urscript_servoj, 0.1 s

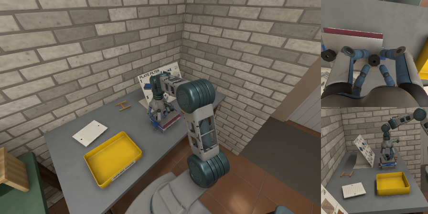R joints 99 -83 24 92 0 65 -68, 430 -279 111, 0 0 -100, 62 79 0, 49, tips 0 -34 157, 34 0 157, 0 34 158, -34 0 158. Torso joints 574. Base. Camera 1 105 704, 55 -51 -66, -69 -73 0
servoj([1.7305, -1.4464, 0.4114, 1.5991, -0.0013, 1.1310, -1.1907])
rq_move(178)
set_thumb([0.000, -0.034, 0.157])
set_index([0.034, 0.000, 0.157])
set_middle([0.000, 0.034, 0.158])
set_ring([-0.034, 0.000, 0.158])
set_torso([0.574])
set_base([0.000, 0.000, 0.0000])

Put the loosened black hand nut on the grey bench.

servoj([1.7025, -1.4188, 0.3947, 1.6240, 0.0011, 1.1222, -0.6956])
set_index([0.033, 0.000, 0.157])
set_base([0.000, 0.000, 0.0001])
